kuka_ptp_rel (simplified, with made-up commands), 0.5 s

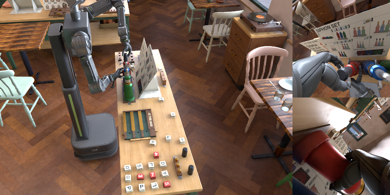R joints 11 29 -83 93 -96 -49 32, 380 -3 112, 100 -8 0, 8 100 0, 65, tips 13 1 105, 17 78 105, 3 79 106, -11 79 102, -23 79 90. L joints 114 13 -123 117 93 -62 133, 379 -1 294, -39 -27 -88, -72 -50 48, 46, tips 13 -10 104, 20 -68 105, 5 -69 105, -8 -34 55, -18 -33 50. Torso joints 864. Base. Camera 238 -1673 1312, 14 74 -66, 98 -19 -1

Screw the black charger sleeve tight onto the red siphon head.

R: PTP_REL {A1 -0.05, A2 0.09, A3 0.01, A4 0.16, A5 -0.01, A6 -0.02, A7 -0.05}
R: GRIP(50.5)
L: PTP_REL {A1 10.76, A2 -9.93, A3 -9.81, A4 -0.60, A5 17.46, A6 11.41, A7 29.10}
L: GRIP(33.2)
L: SET_thumb({thumb_x 0.0, thumb_y -6.2, thumb_z 0.0})
L: SET_index({index_x 0.0, index_y 7.7, index_z 0.0})
L: SET_middle({middle_x 0.0, middle_y 7.6, middle_z 0.0})
